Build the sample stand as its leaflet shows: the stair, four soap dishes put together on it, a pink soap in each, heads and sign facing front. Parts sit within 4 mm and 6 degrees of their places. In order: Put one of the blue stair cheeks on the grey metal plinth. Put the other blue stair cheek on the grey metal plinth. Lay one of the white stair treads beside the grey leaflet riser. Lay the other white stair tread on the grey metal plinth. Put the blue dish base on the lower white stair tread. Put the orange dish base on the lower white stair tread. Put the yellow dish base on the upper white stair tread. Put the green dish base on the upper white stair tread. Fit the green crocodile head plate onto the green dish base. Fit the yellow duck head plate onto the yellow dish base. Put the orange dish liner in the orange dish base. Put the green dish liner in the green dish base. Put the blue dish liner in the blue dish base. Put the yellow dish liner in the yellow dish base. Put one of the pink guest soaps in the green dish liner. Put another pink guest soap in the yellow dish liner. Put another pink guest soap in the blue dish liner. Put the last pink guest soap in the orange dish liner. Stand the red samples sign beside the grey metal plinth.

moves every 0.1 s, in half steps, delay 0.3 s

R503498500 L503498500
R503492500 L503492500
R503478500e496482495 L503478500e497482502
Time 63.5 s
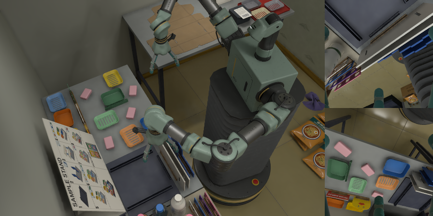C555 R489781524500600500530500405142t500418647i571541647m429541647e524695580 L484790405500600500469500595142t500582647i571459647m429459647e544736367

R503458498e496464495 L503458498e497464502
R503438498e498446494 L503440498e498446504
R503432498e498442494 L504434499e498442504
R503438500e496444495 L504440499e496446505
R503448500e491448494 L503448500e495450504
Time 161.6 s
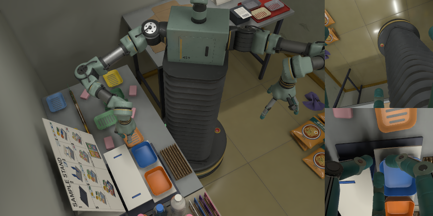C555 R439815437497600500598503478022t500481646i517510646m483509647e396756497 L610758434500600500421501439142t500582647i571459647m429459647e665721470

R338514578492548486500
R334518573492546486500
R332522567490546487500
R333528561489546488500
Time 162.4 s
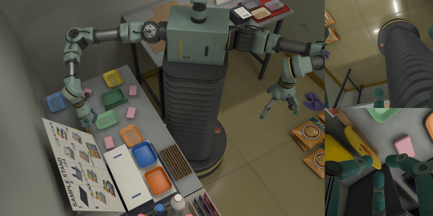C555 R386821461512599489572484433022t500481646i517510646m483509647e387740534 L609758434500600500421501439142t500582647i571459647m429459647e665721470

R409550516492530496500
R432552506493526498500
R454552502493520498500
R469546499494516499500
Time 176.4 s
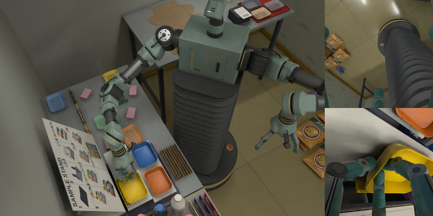C555 R448818383515593467546464419009t500487646i510507646m489506647e429775472 L601758394501600500408501460142t500582647i571459647m429459647e663722417

R494462515t500499501
R493460518m499500500
R495470514
hold
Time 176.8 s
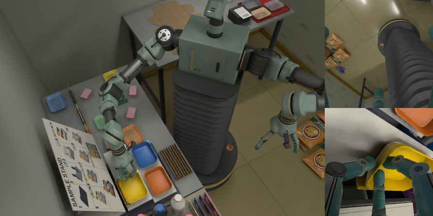C555 R448815384515593466546464419013t500485646i512507646m488507647e427773473 L601758394501600500408501460142t500582647i571459647m429459647e663722417

hold
hold
hold
R492488519502494499500t500496500i504502501m496502500
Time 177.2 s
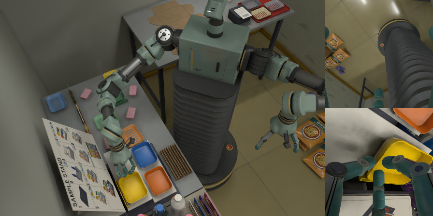C555 R447812386515593466546464419014t500485647i513507646m487507647e426771473 L601758394501600500408501460142t500582647i571459647m429459647e663722417

R483478538502488499500
R473474563502480499500i503502500m497502500
R464478585500472500500
R452488612502464499500e456496588
R440494633503456500500
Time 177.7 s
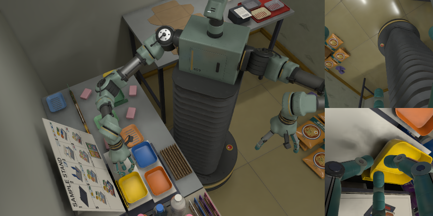C555 R446809390517593468550464421021t500481647i516509647m484509647e423770477 L601758394501600500408501460142t500582647i571459647m429459647e663722417

R435502650503450500500
R433508656504448502500
R432514659504448502500
R432516659504448502500
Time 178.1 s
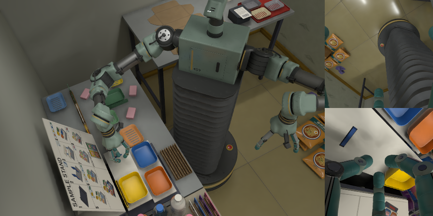C555 R437808409523594473566465434022t500481647i516509646m483509647e415768494 L601758394500600500408501460142t500582647i571459647m429459647e663721417

R434520658504446502500
R434522658503446500500
R437526658503446500500
R437528658504448502500
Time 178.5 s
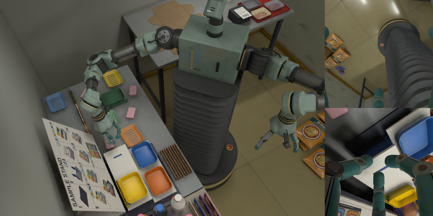C555 R426811435528594482583467455022t500481647i516509646m483509647e410764516 L601758394501600500408501460142t500582647i571459647m429459647e663721417

R438530657502448503500
R438532657502448503500
R438536657502446503500
R440540656502446503500
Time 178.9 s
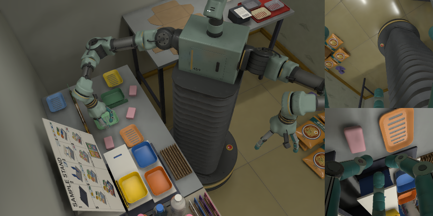C555 R415816461531595492593468481022t500481647i516509646m483509647e408755535 L600758394501600500408501460142t500582647i571459647m429459647e663721417

R443544653501446504500
R446548651501448504500
R454552638501452504500
R460552623501456504500
